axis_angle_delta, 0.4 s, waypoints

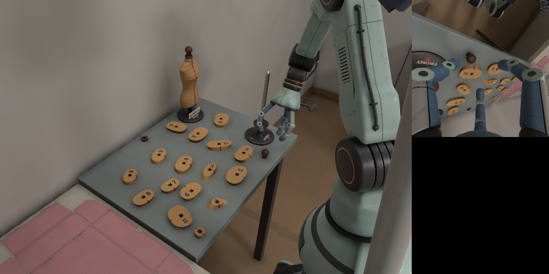R 248 -238 925, 9 46 -88, 15 87 47, 73, tips 0 -48 147, 37 21 147, -37 21 147. Base. Camera 37 634 1576, 37 -70 -61, -88 -48 1

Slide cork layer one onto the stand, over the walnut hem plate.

position: 6.1 12.3 -4.4; rotation: 0.24 -0.03 0.97 7.8; gripper: 7.3; thumb: 0.0 0.0 0.0; index: 0.0 0.0 0.0; middle: 0.0 0.0 0.0
base: 0.0 0.0 0.0
